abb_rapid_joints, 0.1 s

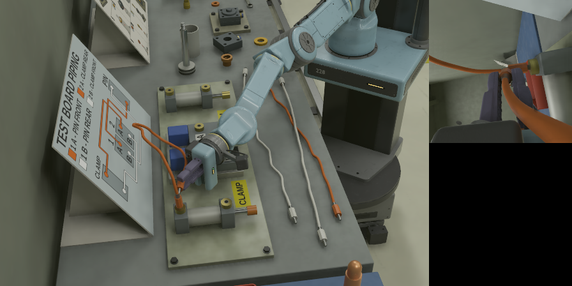R joints 6 83 40 21 23 -16 36, 982 -11 106, 100 -7 -4, -4 -1 -100, 12. Torso joints 457. Base. Camera 1678 540 909, -64 -44 -63, -53 85 -5
MoveAbsJ [5.8,83.3,39.6,21.1,22.9,-16.0,36.0], vmax, fine, tool0;
g_MoveTo 12.4;
Set_torso [457.1];
Set_base [0.0,0.0,0.0];

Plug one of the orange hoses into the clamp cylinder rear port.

MoveAbsJ [3.5,85.5,33.1,15.5,38.0,-10.6,24.3], vmax, fine, tool0;
g_MoveTo 0.0;
